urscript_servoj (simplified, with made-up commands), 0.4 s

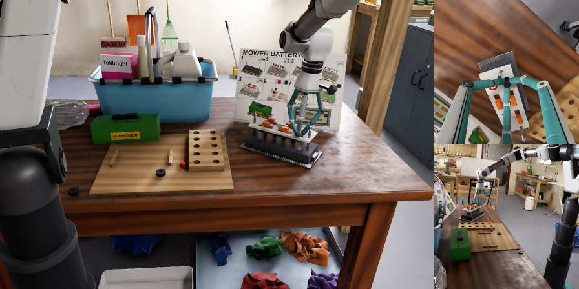R joints 61 89 -94 83 96 -55 -89, 345 -719 102, 4 3 -100, 17 99 4, 11, tips 0 -11 198, 10 6 199, -10 7 199. Torso joints 480. Base. Camera -524 -159 596, 84 -27 -47, -31 -95 0
servoj([1.0701, 1.5598, -1.6475, 1.4490, 1.6836, -0.9609, -1.5587])
rq_move(239)
set_thumb([0.000, -0.011, 0.198])
set_index([0.010, 0.006, 0.199])
set_middle([-0.010, 0.007, 0.199])
set_torso([0.480])
set_base([0.000, 0.000, 0.0000])

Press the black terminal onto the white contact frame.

servoj([1.0499, 1.5276, -1.6603, 1.4031, 1.7092, -0.9358, -1.5856])
rq_move(175)
set_thumb([0.000, 0.024, 0.181])
set_index([-0.033, -0.019, 0.171])
set_middle([0.033, -0.020, 0.171])
set_base([0.000, 0.000, 0.0001])
